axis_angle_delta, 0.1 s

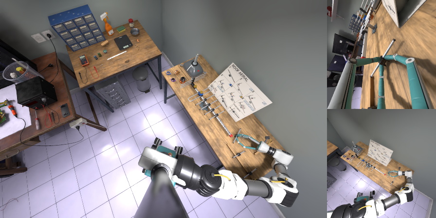R 426 -514 33, 24 88 -40, -11 -39 -91, 16, tips 0 -9 197, 16 8 199, -14 8 199. Base. Camera 69 7 1034, 34 14 -93, 36 -93 -1

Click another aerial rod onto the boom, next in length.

position: 0.0 0.0 -0.8; rotation: -0.26 0.22 -0.94 0.1; gripper: 1.9; thumb: 0.0 1.4 -0.5; index: -3.4 -1.4 -1.5; middle: 3.6 -1.4 -1.6
base: 0.0 0.0 0.0
